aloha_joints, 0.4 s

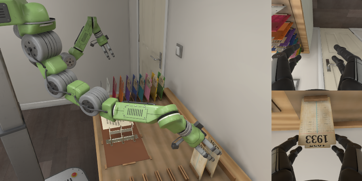R joints 60 23 39 38 51 -74 -112, 523 -727 152, 67 -26 -69, 36 93 0, 90, tips 18 -53 146, 18 53 147, -18 53 147, -18 -53 147. L joints 8 10 50 81 118 165 -5, 590 218 288, 39 -15 -91, 35 94 0, 94, tips 18 55 147, 18 -55 147, -18 -55 147, -18 54 147. Torso joints 794. Base. Camera -48 -1060 719, 50 73 -46, 82 -57 -1
[0.143, 0.174, 0.879, 1.411, 2.056, 2.883, -0.094, 0.74, 0.018, 0.055, 0.147, 0.018, -0.055, 0.147, -0.018, -0.055, 0.147, -0.018, 0.054, 0.147, 1.040, 0.394, 0.678, 0.656, 0.890, -1.299, -1.960, 0.71, 0.018, -0.053, 0.146, 0.018, 0.053, 0.147, -0.018, 0.053, 0.147, -0.018, -0.053, 0.147, 0.794, 0.000, 0.000, 0.000]

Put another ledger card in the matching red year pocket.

[0.143, 0.173, 0.879, 1.411, 2.056, 2.884, -0.094, 0.75, 0.018, 0.056, 0.147, 0.018, -0.055, 0.147, -0.018, -0.055, 0.147, -0.018, 0.055, 0.147, 1.039, 0.384, 0.677, 0.662, 0.888, -1.293, -1.964, 0.71, 0.018, -0.053, 0.147, 0.018, 0.053, 0.147, -0.018, 0.052, 0.147, -0.018, -0.053, 0.147, 0.794, 0.000, 0.000, 0.000]
